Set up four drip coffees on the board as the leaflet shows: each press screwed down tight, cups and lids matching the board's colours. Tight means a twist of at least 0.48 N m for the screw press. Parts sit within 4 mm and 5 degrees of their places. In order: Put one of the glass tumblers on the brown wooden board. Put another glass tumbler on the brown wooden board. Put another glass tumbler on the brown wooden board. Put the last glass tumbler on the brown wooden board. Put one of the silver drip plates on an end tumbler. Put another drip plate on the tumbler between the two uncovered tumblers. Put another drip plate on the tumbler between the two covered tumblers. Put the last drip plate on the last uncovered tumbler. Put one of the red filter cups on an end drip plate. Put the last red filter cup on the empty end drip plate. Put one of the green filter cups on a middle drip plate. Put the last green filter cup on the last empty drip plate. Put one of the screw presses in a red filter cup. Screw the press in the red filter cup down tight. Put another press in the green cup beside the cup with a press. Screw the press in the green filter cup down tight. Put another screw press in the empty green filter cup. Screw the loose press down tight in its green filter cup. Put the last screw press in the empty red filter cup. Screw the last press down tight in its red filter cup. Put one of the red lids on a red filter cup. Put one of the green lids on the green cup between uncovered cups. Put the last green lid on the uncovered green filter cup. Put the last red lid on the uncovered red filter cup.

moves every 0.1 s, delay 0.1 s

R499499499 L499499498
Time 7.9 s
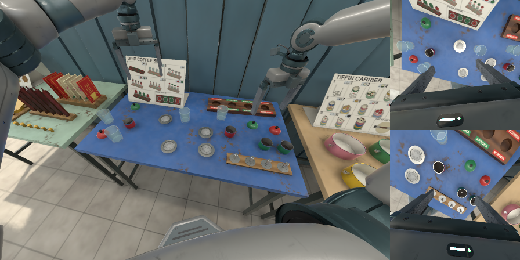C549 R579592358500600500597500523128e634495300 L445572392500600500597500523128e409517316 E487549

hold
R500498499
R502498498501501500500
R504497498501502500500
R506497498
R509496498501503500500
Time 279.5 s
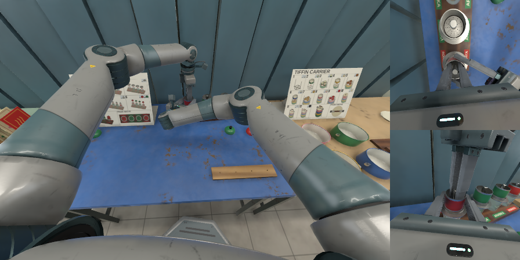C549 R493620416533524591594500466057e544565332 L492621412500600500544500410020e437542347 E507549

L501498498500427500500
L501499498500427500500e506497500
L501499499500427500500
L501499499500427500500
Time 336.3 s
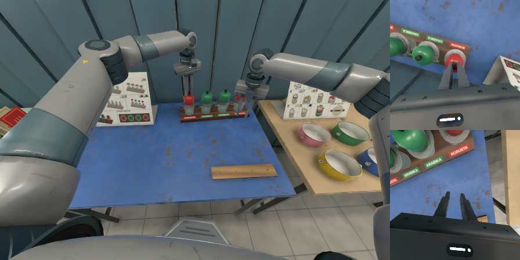C549 R562616376500600500592500461031e622546316 L491608412500600500414500449014e436539347 E507549

hold
L499499498500500500517
hold
hold
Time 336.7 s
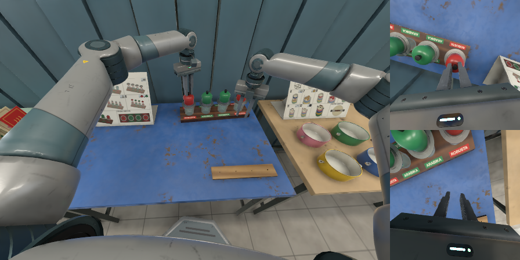C549 R562616376500600500592500461031e622546316 L491608412500600500414500449031e436539347 E507549

hold
R499498498500500500540 L500498499
R500494496500500500540 L500490499
R500487493500500500540 L499479497
R500473486501500500540e505485495 L496463487e494478497
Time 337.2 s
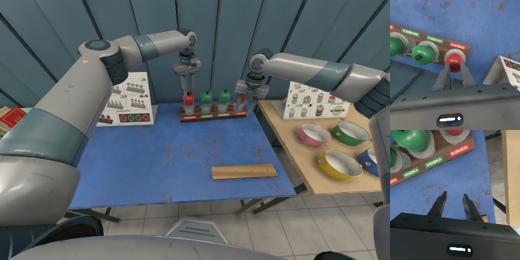C549 R561616376500600500592500461064e622546316 L491608412500600500414500449031e436539347 E507549

R499460480500501500540e507479493 L492450476
R499446473500500500540e509472490 L489444464
R499439469500500500540e508468489 L487447458500500499540
R499439469500500500540 L489460463499500499540
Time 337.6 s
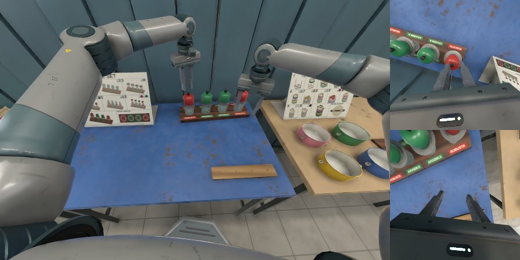C549 R562605370500600500592500461071e625540313 L490594406500600501414500449031e430530344 E507549

R499445472499500500539 L492473472499500500540
R500459479499500500500 L495486484499500500540
R500473486 L498494492499500500540
R500485492 L499498497499500500540
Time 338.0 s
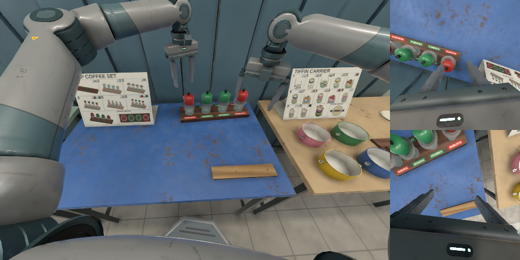C549 R562586362500600501592500461128e628530309 L487583397500600501414500449071e422523342 E507549

L500499498499500500540
L499499498500500500540
R500499498 L499499498500500500517
L499499499
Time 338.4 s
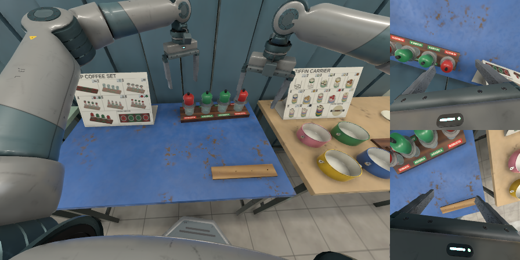C549 R562583360500600500592500461128e628528308 L487583396500600500414500449128e421523341 E507549

hold
hold
hold
hold
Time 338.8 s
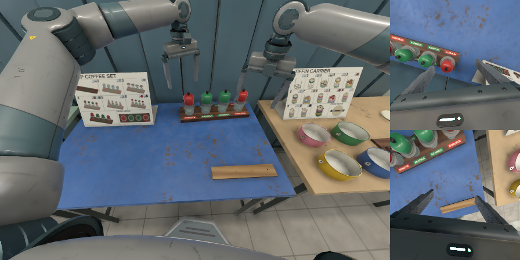C549 R562583359500600500592500461128e629528308 L487583396500600500414500449128e421523342 E507549

hold
hold
hold
hold
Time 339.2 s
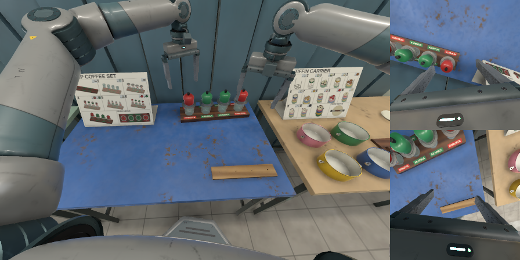C549 R562583359500600500592500461128e629528308 L487583396500600500414500449128e421523342 E507549

hold
hold
hold
hold
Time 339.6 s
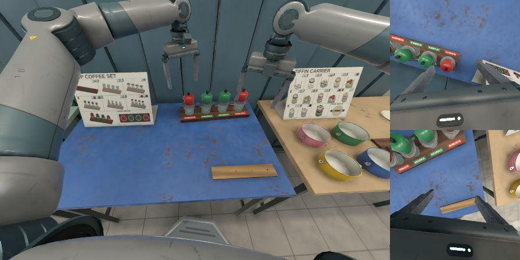C549 R562583359500600500592500461128e629528308 L487583396500600500414500449128e421523342 E507549

done
